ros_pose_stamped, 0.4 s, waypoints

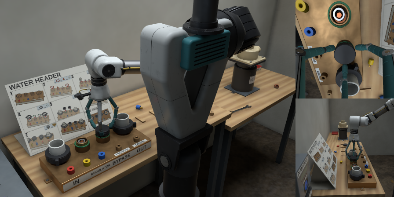R 456 -25 100, 0 0 -100, 80 -61 0, 59, tips 0 -35 199, 32 19 199, -31 18 199. Base. Camera -442 513 787, 67 -58 -47, -65 -76 1
pose: {position: {x: 0.4565, y: -0.0246, z: 0.1001}, orientation: {x: 0.896, y: 0.444, z: -0.002, w: 0.002}}
gripper: {position: 0.0594}
thumb: {thumb_x: 0.0000, thumb_y: -0.0352, thumb_z: 0.1994}
index: {index_x: 0.0322, index_y: 0.0187, index_z: 0.1995}
middle: {middle_x: -0.0309, middle_y: 0.0185, middle_z: 0.1994}
base: {forward: 0.0000, left: 0.0000, turn_left: 0.000}

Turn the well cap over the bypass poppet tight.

pose: {position: {x: 0.4572, y: -0.0250, z: 0.0998}, orientation: {x: 0.559, y: 0.829, z: 0.000, w: 0.002}}
gripper: {position: 0.0620}
thumb: {thumb_x: 0.0000, thumb_y: -0.0377, thumb_z: 0.1993}
index: {index_x: 0.0325, index_y: 0.0190, index_z: 0.1995}
middle: {middle_x: -0.0322, middle_y: 0.0186, middle_z: 0.1993}
base: {forward: 0.0001, left: 0.0001, turn_left: 0.000}
